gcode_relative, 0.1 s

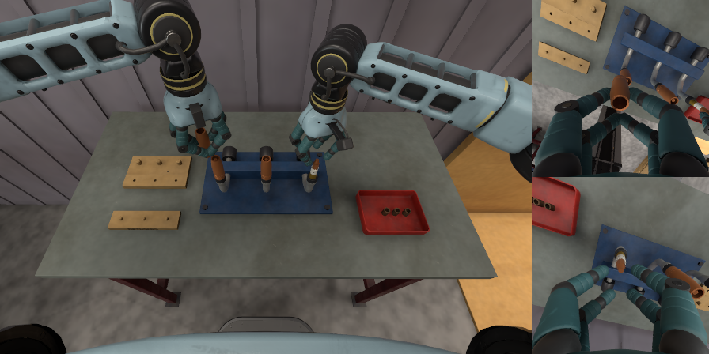R 475 -104 198, 0 0 -100, -32 95 0, 27, tips 18 -22 131, 19 21 131, -19 16 129, -19 -15 129. L 439 116 263, 0 0 -100, 38 -92 0, 16, tips 19 15 131, 19 -17 130, -19 -5 127, -19 5 127. Base. Head 0 57. Camera 125 1 633, 55 0 -84, 0 -100 0

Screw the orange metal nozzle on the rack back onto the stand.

T1 G91 G1 X0.2 Y-17.0 Z8.2 A0.0 B0.0 C0.0 S69.6
T1 M100 (middle) 0.0 1.6 0.2
T1 M100 (ring) 0.0 -1.6 0.3
T2 G91 G1 X-0.3 Y-16.5 Z-0.1 A0.0 B-0.2 C0.5 S1.3
